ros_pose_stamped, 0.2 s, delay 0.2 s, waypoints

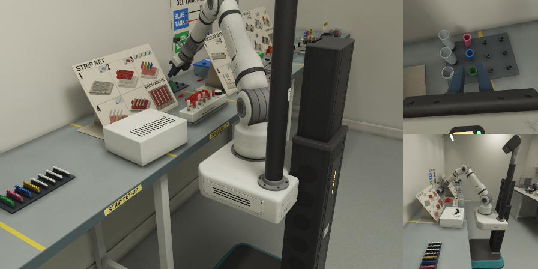R 694 -340 945, 65 -2 -76, -5 -100 -1, 22. Base. Camera -444 1002 1463, 53 -73 -43, -82 -58 -2
pose: {position: {x: 0.6943, y: -0.3401, z: 0.9448}, orientation: {x: 0.937, y: -0.023, z: 0.347, w: 0.004}}
gripper: {position: 0.0217}
base: {forward: 0.0000, left: 0.0000, turn_left: 0.000}

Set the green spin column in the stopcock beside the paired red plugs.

pose: {position: {x: 0.7041, y: -0.3454, z: 0.9248}, orientation: {x: 0.937, y: -0.026, z: 0.347, w: 0.007}}
gripper: {position: 0.0277}
base: {forward: -0.0003, left: 0.0001, turn_left: 0.001}
